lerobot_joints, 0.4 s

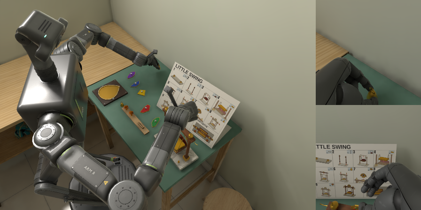R joints 95 48 -91 106 -87 45 -129, 474 -57 331, -22 52 -82, 94 34 -3, 16, tips 15 31 125, 24 62 126, 7 63 125, -10 40 66, -21 39 59. L joints 29 72 -58 95 15 -60 149, 462 539 64, 56 -4 -83, -6 -100 1, 5, tips 15 -31 125, 16 -57 126, 6 -45 62, -10 -43 56, -22 -42 51. Torso joints 355. Base. Camera 297 -648 1110, 9 63 -77, 99 -13 0
{"right_j1.pos": 95.2, "right_j2.pos": 48.1, "right_j3.pos": -90.5, "right_j4.pos": 106.4, "right_j5.pos": -86.7, "right_j6.pos": 44.7, "right_j7.pos": -128.8, "right_grip.pos": 17, "right_thumb_x.pos": 15.1, "right_thumb_y.pos": 31.2, "right_thumb_z.pos": 124.6, "right_index_x.pos": 24.0, "right_index_y.pos": 62.0, "right_index_z.pos": 125.8, "right_middle_x.pos": 6.6, "right_middle_y.pos": 62.5, "right_middle_z.pos": 124.8, "right_ring_x.pos": -9.8, "right_ring_y.pos": 39.9, "right_ring_z.pos": 65.9, "right_little_x.pos": -21.0, "right_little_y.pos": 39.5, "right_little_z.pos": 59.2, "left_j1.pos": 28.6, "left_j2.pos": 71.9, "left_j3.pos": -58.1, "left_j4.pos": 95.2, "left_j5.pos": 14.6, "left_j6.pos": -60.4, "left_j7.pos": 148.5, "left_grip.pos": 5, "left_thumb_x.pos": 15.4, "left_thumb_y.pos": -31.5, "left_thumb_z.pos": 124.5, "left_index_x.pos": 15.8, "left_index_y.pos": -57.1, "left_index_z.pos": 125.8, "left_middle_x.pos": 6.3, "left_middle_y.pos": -45.0, "left_middle_z.pos": 62.4, "left_ring_x.pos": -10.0, "left_ring_y.pos": -42.9, "left_ring_z.pos": 55.7, "left_little_x.pos": -22.0, "left_little_y.pos": -41.6, "left_little_z.pos": 50.7, "t1.pos": 354.5, "forward.pos": 0.0, "left.pos": 0.0, "turn_left.pos": 0.0}

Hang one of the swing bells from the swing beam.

{"right_j1.pos": 95.2, "right_j2.pos": 48.1, "right_j3.pos": -90.5, "right_j4.pos": 106.4, "right_j5.pos": -86.7, "right_j6.pos": 44.7, "right_j7.pos": -128.8, "right_grip.pos": 17, "right_thumb_x.pos": 15.1, "right_thumb_y.pos": 31.1, "right_thumb_z.pos": 124.6, "right_index_x.pos": 24.0, "right_index_y.pos": 61.8, "right_index_z.pos": 125.9, "right_middle_x.pos": 6.6, "right_middle_y.pos": 62.2, "right_middle_z.pos": 124.8, "right_ring_x.pos": -9.8, "right_ring_y.pos": 40.4, "right_ring_z.pos": 65.6, "right_little_x.pos": -21.2, "right_little_y.pos": 39.5, "right_little_z.pos": 59.2, "left_j1.pos": 28.4, "left_j2.pos": 76.2, "left_j3.pos": -57.6, "left_j4.pos": 106.8, "left_j5.pos": 19.2, "left_j6.pos": -59.7, "left_j7.pos": 142.0, "left_grip.pos": 0, "left_thumb_x.pos": 17.7, "left_thumb_y.pos": -46.8, "left_thumb_z.pos": 120.2, "left_index_x.pos": 18.2, "left_index_y.pos": -42.6, "left_index_z.pos": 120.5, "left_middle_x.pos": 6.2, "left_middle_y.pos": -45.0, "left_middle_z.pos": 62.4, "left_ring_x.pos": -10.4, "left_ring_y.pos": -42.4, "left_ring_z.pos": 55.8, "left_little_x.pos": -21.4, "left_little_y.pos": -41.2, "left_little_z.pos": 51.2, "t1.pos": 354.6, "forward.pos": 0.0, "left.pos": -0.1, "turn_left.pos": 0.0}
